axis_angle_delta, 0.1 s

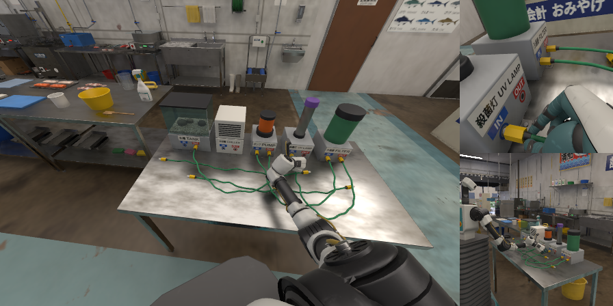R 477 -610 41, 63 -38 -67, -51 -86 0, 0, tips 15 36 124, 16 55 126, 6 44 69, -10 40 62, -21 39 56. Base. Head -24 42. Camera 81 -38 659, 66 -30 -69, -41 -91 1

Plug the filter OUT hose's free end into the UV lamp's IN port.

position: 1.1 -0.4 0.5; rotation: -0.27 -0.81 0.51 0.4; thumb: 0.4 2.9 -1.3; index: 0.6 -2.9 -1.5; middle: 0.0 0.0 -0.3; ring: 0.0 0.0 -0.2; little: 0.0 0.1 -0.1
base: 0.0 0.0 0.0
head: 0.1 0.0
